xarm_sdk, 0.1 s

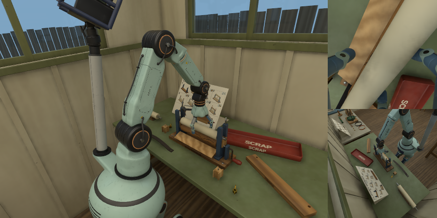R 382 -20 144, 0 -1 -100, 100 0 0, 96, tips 0 -56 147, 48 28 147, -48 28 147. Base. Camera -347 -580 740, 57 68 -45, 74 -67 -8
arm.set_servo_cartesian([381.7, -20.1, 144.1, -179.9, 0.4, 90.0])
arm.set_gripper_position(571)
arm.move_thumb(0.0, -55.7, 146.7)
arm.move_index(48.4, 27.6, 146.6)
arm.move_middle(-48.4, 27.8, 147.0)
base.move(0.0, 0.0, 0.0)

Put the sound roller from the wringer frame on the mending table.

arm.set_servo_cartesian([381.9, -20.0, 143.9, -179.9, 0.3, 90.0])
arm.set_gripper_position(446)
arm.move_thumb(0.0, -39.7, 147.2)
arm.move_index(35.9, 20.6, 146.5)
arm.move_middle(-35.4, 20.3, 147.0)
base.move(-0.1, 0.0, 0.0)
